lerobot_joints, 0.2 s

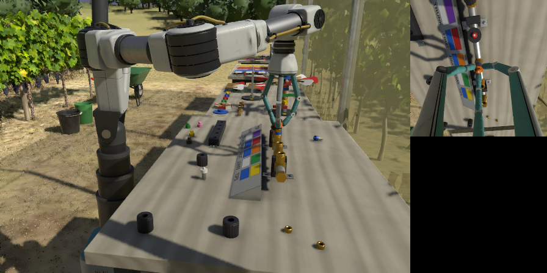R joints 96 50 -81 89 -89 100 -92, 566 -228 121, 0 0 -100, 67 -74 0, 16, tips 0 -14 200, 13 8 199, -12 7 200. Torso joints 301. Base. Camera 328 -1156 387, 2 95 -31, 100 -2 0
{"j1.pos": 95.8, "j2.pos": 49.6, "j3.pos": -80.9, "j4.pos": 89.4, "j5.pos": -89.3, "j6.pos": 100.2, "j7.pos": -92.3, "grip.pos": 9, "thumb_x.pos": 0.0, "thumb_y.pos": -14.3, "thumb_z.pos": 199.7, "index_x.pos": 13.3, "index_y.pos": 7.5, "index_z.pos": 199.3, "middle_x.pos": -12.3, "middle_y.pos": 7.3, "middle_z.pos": 199.6, "t1.pos": 301.1, "forward.pos": 0.0, "left.pos": 0.0, "turn_left.pos": 0.0}

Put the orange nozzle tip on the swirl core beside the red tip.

{"j1.pos": 95.2, "j2.pos": 49.8, "j3.pos": -81.2, "j4.pos": 89.7, "j5.pos": -89.7, "j6.pos": 99.3, "j7.pos": -92.2, "grip.pos": 1, "thumb_x.pos": 0.0, "thumb_y.pos": -8.7, "thumb_z.pos": 198.0, "index_x.pos": 5.7, "index_y.pos": 3.6, "index_z.pos": 196.9, "middle_x.pos": -3.4, "middle_y.pos": 2.1, "middle_z.pos": 196.6, "t1.pos": 301.2, "forward.pos": 0.0, "left.pos": 0.0, "turn_left.pos": 0.0}
